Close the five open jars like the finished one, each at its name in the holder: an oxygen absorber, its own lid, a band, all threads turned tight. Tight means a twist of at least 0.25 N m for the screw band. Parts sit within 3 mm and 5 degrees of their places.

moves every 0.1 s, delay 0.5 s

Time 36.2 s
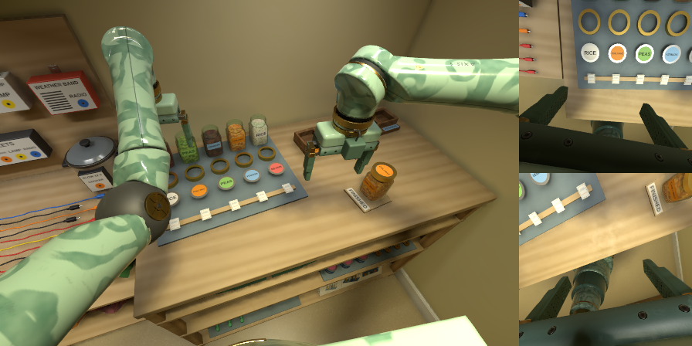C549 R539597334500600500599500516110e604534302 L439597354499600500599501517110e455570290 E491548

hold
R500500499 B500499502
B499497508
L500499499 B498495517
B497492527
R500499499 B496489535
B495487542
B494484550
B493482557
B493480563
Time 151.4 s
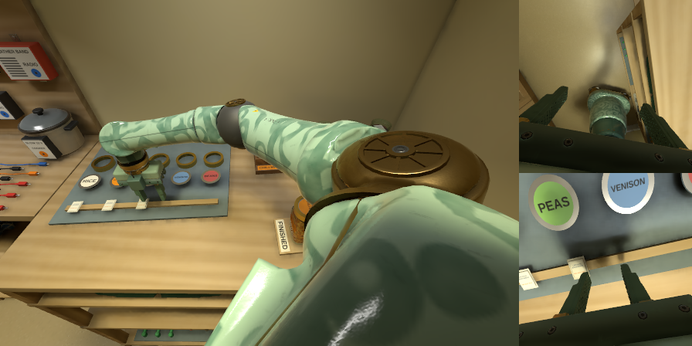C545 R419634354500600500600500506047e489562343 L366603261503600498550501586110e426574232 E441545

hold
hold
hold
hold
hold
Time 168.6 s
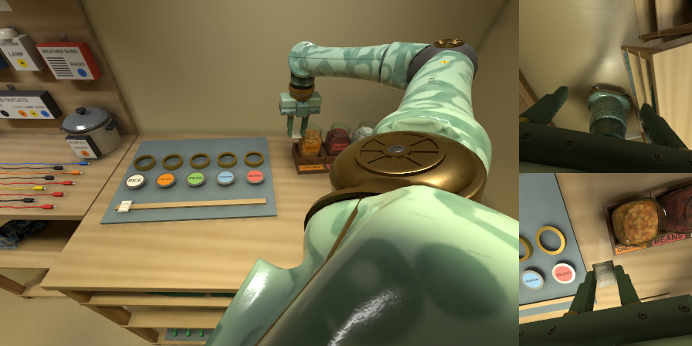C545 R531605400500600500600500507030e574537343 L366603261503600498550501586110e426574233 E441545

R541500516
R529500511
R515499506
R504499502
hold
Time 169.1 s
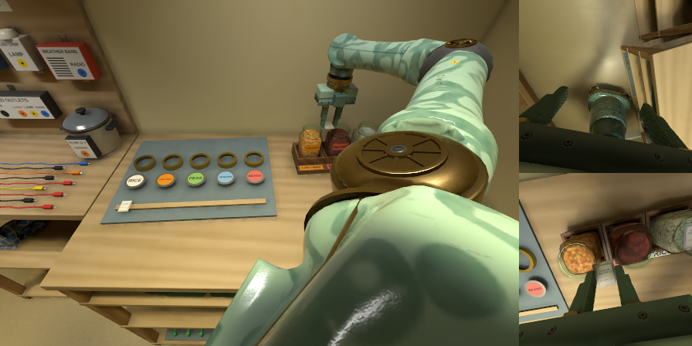C545 R559605412499600500600501508030e575537342 L366603261503600498550501586110e426574233 E441545

hold
R499506500
R499513499
R500516499
R501516499
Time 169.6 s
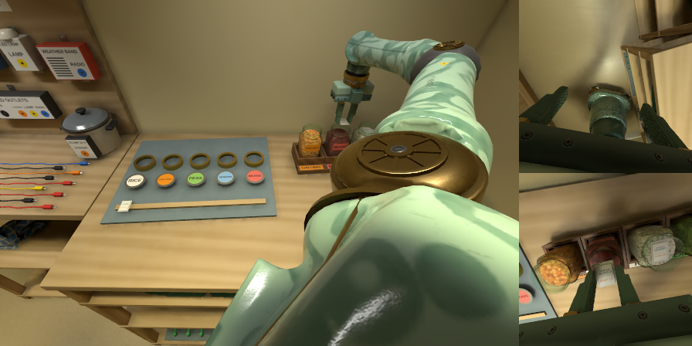C545 R567605415500600500600500508030e574538343 L366603261503600498550501586110e426574233 E441545

R500516499
R499515499
R500509500499500500500
hold
hold
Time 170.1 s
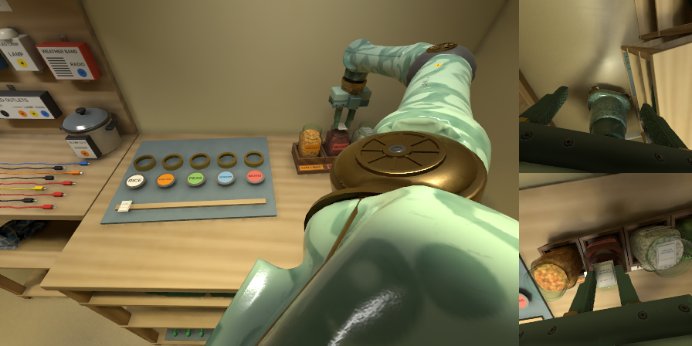C545 R567611415500600500600500508030e572539344 L366603261503600498550501586110e426574233 E441545

hold
R500500499500500500504
hold
hold
hold
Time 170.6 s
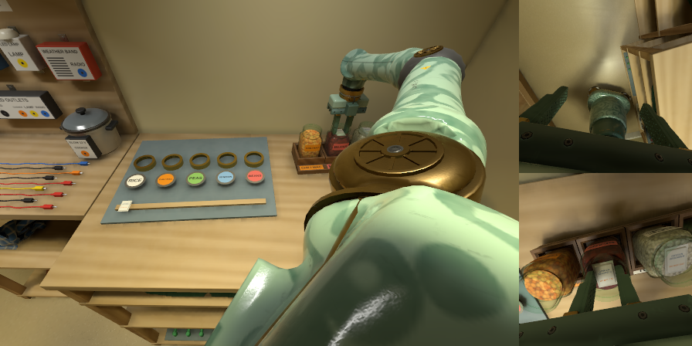C545 R567615415500600500600500508030e570540345 L366603261503600498550501586110e426574233 E441545

R500494500
R500484500
R500476500501500500500
R500473499
R493479496500500500512
R481489491
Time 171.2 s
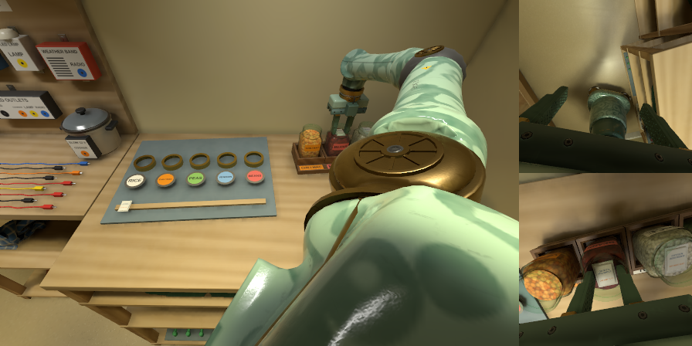C545 R567615415500600499600500508034e571540345 L366603261503600498550501586110e426574232 E441545

R468497485e509498493
R459500480500501500500
R453501477
R451502476500501500500
R451503476
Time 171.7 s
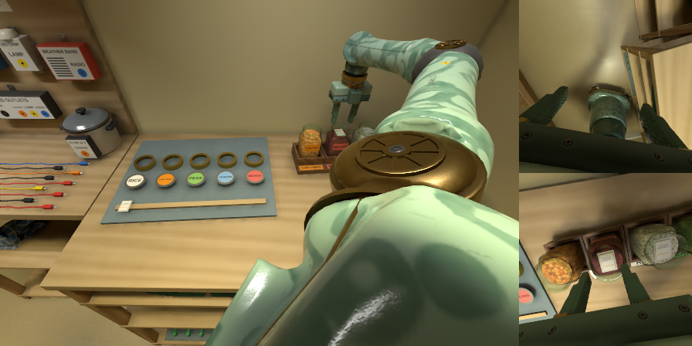C545 R563604413500600500600500508046e575537342 L366603261503600498550501586110e425574233 E441545

R451505477500501500500
R452506477
R453509477
R452511478
R453513478
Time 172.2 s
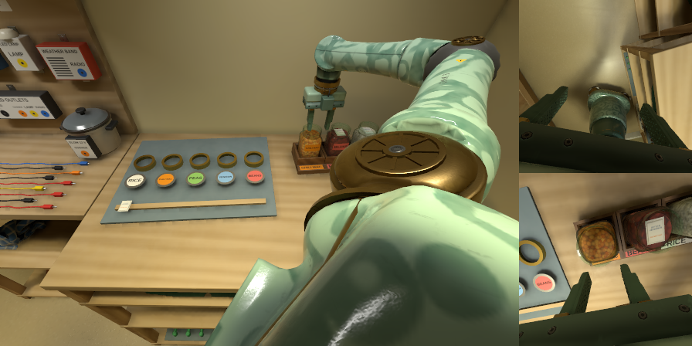C545 R539605401501600501600499507046e577536341 L366603261503600498550501586110e426574233 E441545

R453513478
R453513478
R453513478
R453513478
R454513478
